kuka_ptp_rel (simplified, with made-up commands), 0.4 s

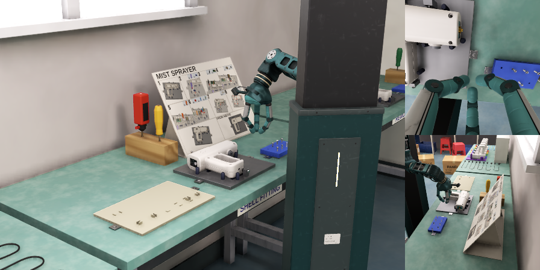R joints -21 -15 111 41 -95 93, 247 144 116, 0 1 -100, 37 -93 -1, 13, tips 0 -15 152, 13 8 153, -13 8 153. Torso joints 820. Base. Camera -1553 505 674, 95 -9 -30, -10 -100 0

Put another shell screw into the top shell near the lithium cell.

PTP_REL {A1 18.83, A2 3.46, A3 -12.73, A4 -3.27, A5 -5.26, A6 -21.55}
GRIP(13.2)
